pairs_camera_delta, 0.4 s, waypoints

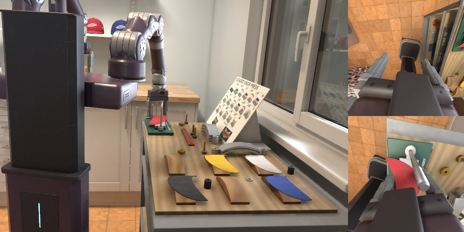R -86 -10 1623, -6 97 23, 89 -5 45, 78. L -438 -216 1471, -6 97 23, 99 9 -11, 94. Base. Camera 455, 6 -97 -24

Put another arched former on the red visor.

R: position x=+4 y=-56 z=-14 | L: position x=+0 y=+0 z=+0 | base forward=+0 left=+0 turn_left=+0.0
